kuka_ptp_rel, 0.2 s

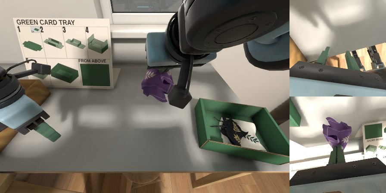R joints 150 26 -82 122 74 -94 -92, 502 -52 991, 67 7 -74, -11 99 0, 2. L joints 140 63 -81 134 109 -100 44, 377 252 883, -1 -1 -100, -50 -87 2, 50. Torso joints 246. Base. Head 0 46. Camera 243 0 1147, 70 0 -72, 0 -100 0

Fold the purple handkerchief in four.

R: PTP_REL {A1 -0.14, A2 -2.37, A3 -2.35, A4 0.52, A5 -5.20, A6 1.26, A7 2.55}
R: GRIP(3.3)
L: PTP_REL {A1 -0.17, A2 0.02, A3 -0.13, A4 0.01, A5 -0.19, A6 0.12, A7 -0.06}
SET_torso({t1 1.1})
